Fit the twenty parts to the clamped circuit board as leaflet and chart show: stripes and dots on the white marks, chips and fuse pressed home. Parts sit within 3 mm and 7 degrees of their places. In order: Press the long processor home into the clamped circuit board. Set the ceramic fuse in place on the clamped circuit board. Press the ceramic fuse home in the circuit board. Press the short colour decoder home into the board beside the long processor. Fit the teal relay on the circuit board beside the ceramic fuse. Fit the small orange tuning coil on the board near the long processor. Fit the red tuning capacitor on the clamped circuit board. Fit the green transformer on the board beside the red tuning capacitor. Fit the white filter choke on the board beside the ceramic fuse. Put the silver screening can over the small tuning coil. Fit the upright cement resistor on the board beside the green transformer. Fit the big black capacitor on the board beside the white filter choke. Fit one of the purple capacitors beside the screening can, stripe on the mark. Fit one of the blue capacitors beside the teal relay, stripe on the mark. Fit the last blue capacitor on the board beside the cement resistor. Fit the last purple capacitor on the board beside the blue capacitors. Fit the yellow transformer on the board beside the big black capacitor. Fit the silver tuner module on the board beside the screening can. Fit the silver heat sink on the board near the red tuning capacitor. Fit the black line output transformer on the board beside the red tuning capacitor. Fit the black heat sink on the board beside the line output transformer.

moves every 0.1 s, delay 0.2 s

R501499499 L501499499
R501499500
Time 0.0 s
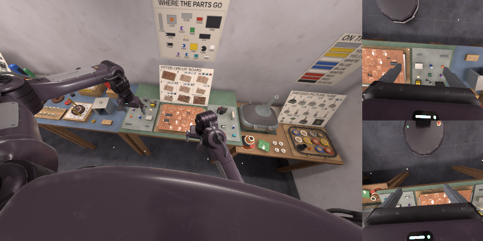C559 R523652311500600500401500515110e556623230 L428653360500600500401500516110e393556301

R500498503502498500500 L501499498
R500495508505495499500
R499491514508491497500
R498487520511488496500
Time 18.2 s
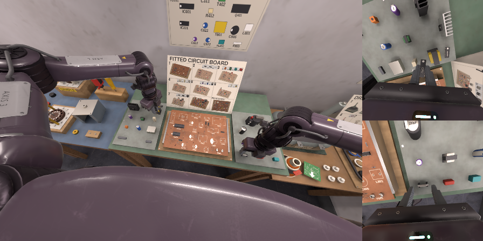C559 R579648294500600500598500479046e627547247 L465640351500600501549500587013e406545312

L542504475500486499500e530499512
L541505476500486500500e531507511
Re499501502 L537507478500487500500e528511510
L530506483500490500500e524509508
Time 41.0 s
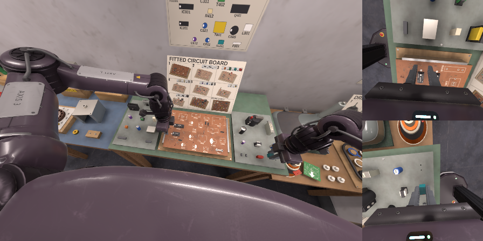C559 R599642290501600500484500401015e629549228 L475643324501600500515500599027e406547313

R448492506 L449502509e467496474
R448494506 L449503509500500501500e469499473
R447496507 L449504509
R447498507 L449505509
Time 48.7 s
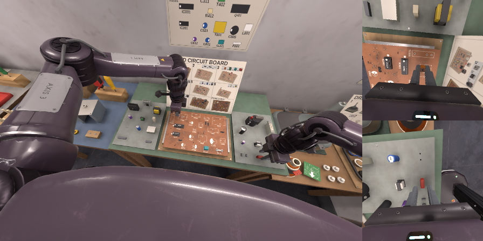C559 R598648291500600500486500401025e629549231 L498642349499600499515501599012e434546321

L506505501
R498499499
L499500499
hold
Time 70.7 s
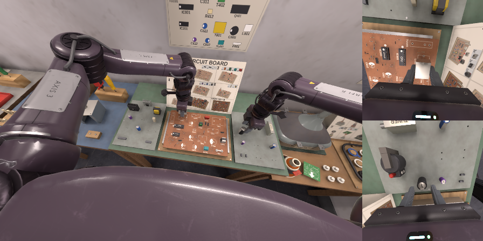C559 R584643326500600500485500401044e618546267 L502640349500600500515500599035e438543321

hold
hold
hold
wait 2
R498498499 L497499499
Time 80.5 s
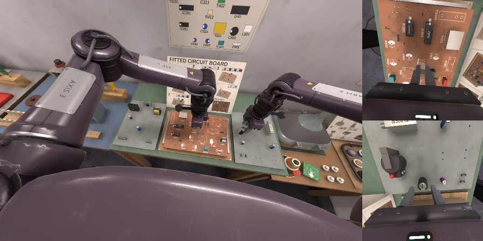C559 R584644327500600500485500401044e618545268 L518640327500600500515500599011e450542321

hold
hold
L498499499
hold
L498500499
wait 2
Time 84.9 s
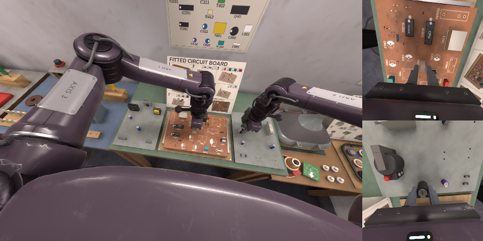C559 R584648327500600500485500401029e618547269 L517642327500600500515500599021e449543321

R477483491 L465493508
R476483491 L455496511e462492497
R475484490e494489508 L450498511
R476485490e493484509 L449500511
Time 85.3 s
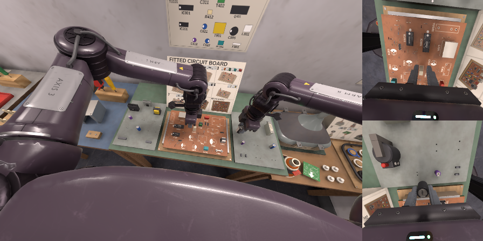C559 R576641323500600500485500401029e617545269 L508637330500600500515500599023e440540321

R477486490e491486510 L448502512
R477488490e491489510 L448504512
R477490490e491488510 L449505512
R476492490e489491512 L449506512
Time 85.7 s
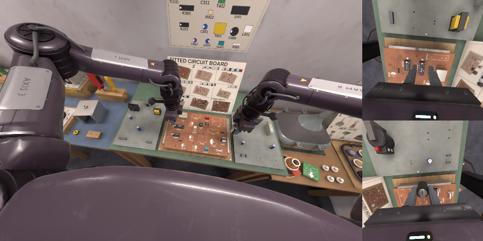C559 R565634319500600500485500401029e615538273 L484637336501600500515500599030e417537316

R477495490e491496511 L448506512
R477498490e490500512 L449507512
R477501490e489501513 L449508512
R478504490 L450508512
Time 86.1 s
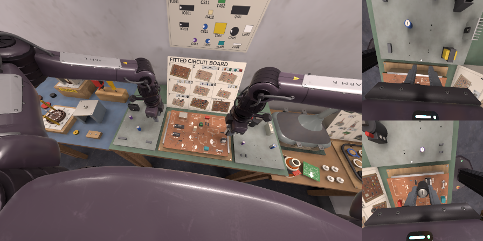C559 R556631315500600500485500401029e612536276 L464640341501600500515500599030e405538310

R479506491 L450508512
R482508492 L451508511
R487509493 L453507511e484511486
R493510496 L461506509501500501500
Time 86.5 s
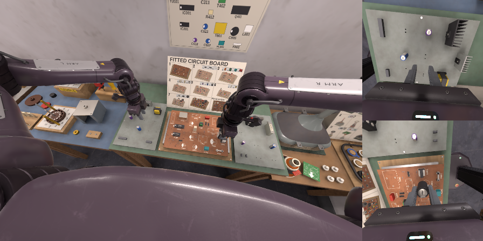C559 R546633312500600500485500401029e607537282 L442644347501600499515500599030e394539302

R497511497 L470506506
R500509498 L483505503
R501506499 L493503501
R501503499 L498501500
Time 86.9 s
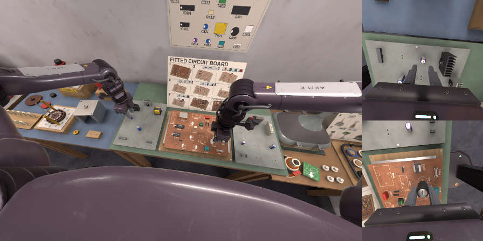C559 R542638310500600500485500401029e605540285 L423648352500600500515500599030e388543296

L500500499
hold
hold
L501499499
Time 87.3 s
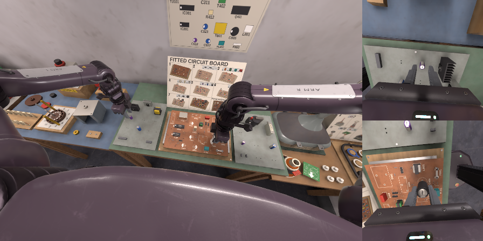C559 R542640310500600500485500401029e604541285 L422649352500600500515500599030e387544296

hold
R502500499 L503499499
R503500499
hold
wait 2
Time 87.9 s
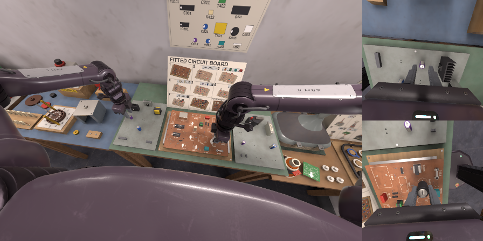C559 R542640310500600500485500401029e605541285 L422649352500600500515500599030e388544296

R500502499 L501501498
R500505499 L502504498
R501508499 L502507498
R501509499 L501508499
R501507498500500501500 L500508499
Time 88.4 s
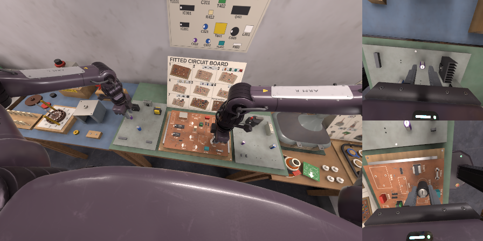C559 R542641310500600500485500401029e605541285 L423650352500600500515500599030e388544297

R500504499 L500508499
R501504499 L501507499
R501504499 L501505499
R501503499 L501502499
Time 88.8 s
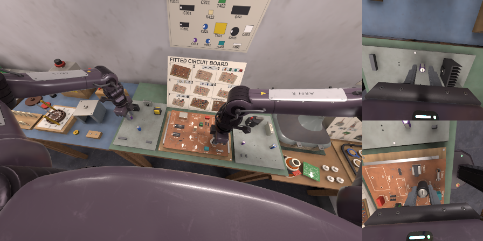C559 R542645310500600500485500401029e604543285 L423655352500600500515500599030e389546298

hold
R501501499
L500500499
hold
L501499499
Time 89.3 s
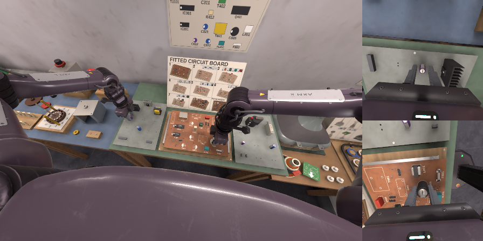C559 R542645310499600500485500401029e605544286 L423656352500600500515500599030e389546298

R501500499
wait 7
R501499499500500500510 L500499499500500500479
hold
hold
hold
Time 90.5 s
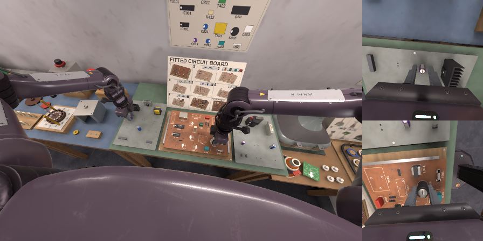C559 R542645310499600500485500401029e605544285 L423656352500600500515500599030e389546298

hold
hold
hold
R500498499 L501496499
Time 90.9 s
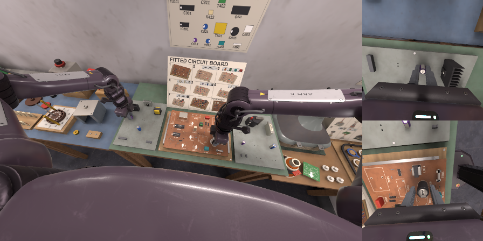C559 R542645310499600500485500401039e605544285 L422656352500600500515500599015e389546298

R500495499 L501493499500500500493
R501491498 L502490499500502500500
R501487498 L505489498500504500500
R502484499 L512488497500510500500
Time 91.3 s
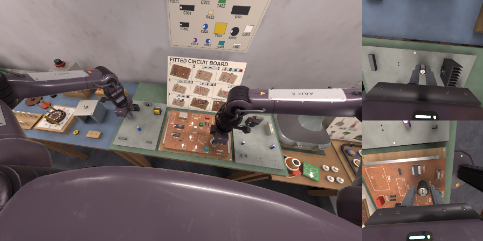C559 R542644310500600500485500401039e605543285 L422654352500600500515500599015e389546298

R506484499500500500493 L521489496500520500500
R518488498 L529488495500528500500
R531491497 L534488494500532500500
R544495495 L537488493500534500500e517489515
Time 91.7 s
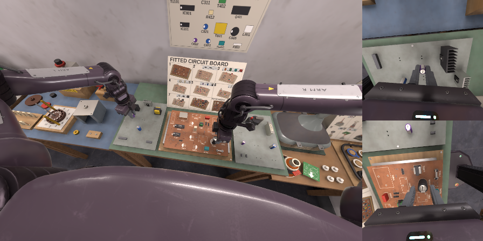C559 R546637310500600500485500401039e609540281 L431649351500600500543500590015e391543299

R551499495 L537488493500535500500
R553502495 L536489494500535500500
R554504495e521502462 L536489494500535500500
R554505496e517502464 L535489494500535500500
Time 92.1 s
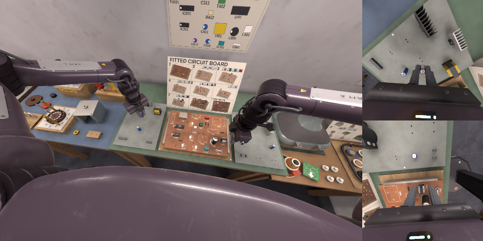C559 R564636308499600500485500401032e617540270 L445645349500600500579500561015e395540304

R554507496 L535490494501535500500
R554508495 L536490494500535499500
R553509494500500499500 L535491494500535499500e528490513
R552509495 L535491495500535500500e529488512
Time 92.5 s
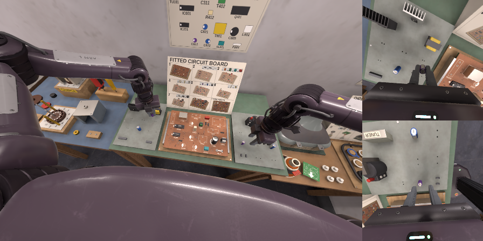C559 R588639307499600500485500401032e626542252 L460640346500600500599500511015e404536310

R551509496 L535492495500535500500e530490511
R545508496 L534493495500535500500e531491510
R535507497 L534494494500535499500e531491508
R523507498 L534496494500535499500e532493507
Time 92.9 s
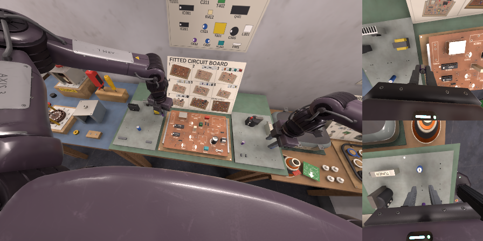C559 R611643305499600499485499401032e628545240 L476637344500600500591500458015e416531315

R511505499 L533497494501535500500
R503503499 L534498494501535500500
L535499494500535499500
L534501495500535499500
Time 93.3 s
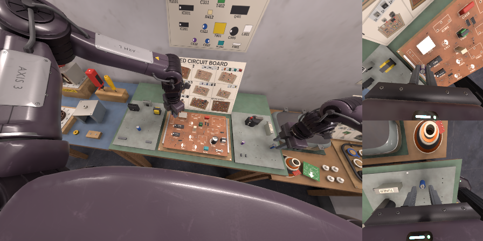C559 R620647304500600500485499401032e629546238 L494635342500600500550501413015e434526318

L533504495500534500500
R499499500 L529507495500530500500
L523509496500524499500
L514510497500516499500
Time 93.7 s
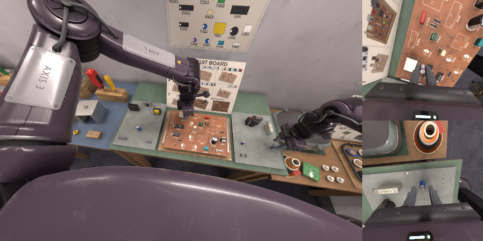C559 R620647304500600500485500401032e628546238 L509637340500600500501500400015e449526318

L506510498500508500500
L501509498500503500500
L500507498
L499504499
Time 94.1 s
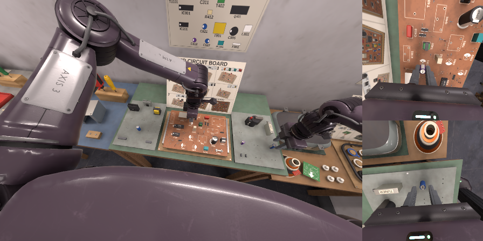C559 R620647304500600500485500401032e628546238 L513641339500600500485500401015e453528318

hold
L499500499
hold
hold
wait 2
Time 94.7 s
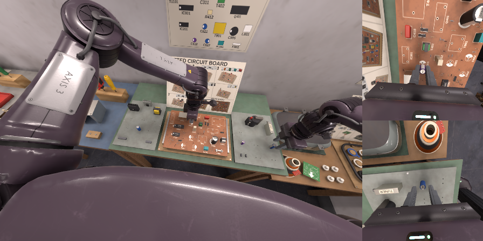C559 R620647304500600500485500401032e628546238 L513643339500600500485500401015e454530319

R498499499
R497499499 L497499499
R497498499
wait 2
L499500499
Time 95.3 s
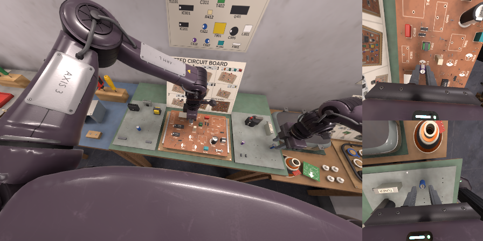C559 R619647304500600500485500401032e629546238 L513643339500600500485500401015e454529319

R500500499
R500502499 L499502499
R499505499 L499505499501500501500
R499507499 L499507499
R499509499 L499508500500500500500
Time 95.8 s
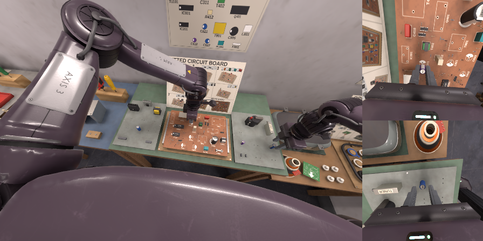C559 R619648304500600500485500401032e628546238 L513644339500600500485500401015e454530319

R499509499 L499507500e501510502
R499508499 L499505499e498513503
R499507499 L499503499e500509502
R499505499 L499503499
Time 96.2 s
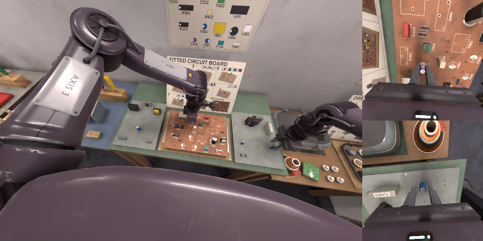C559 R619652304500600500485500401032e628547240 L513648339499600500485500401015e454534320

R499503499 L499503499
hold
L499500499
hold
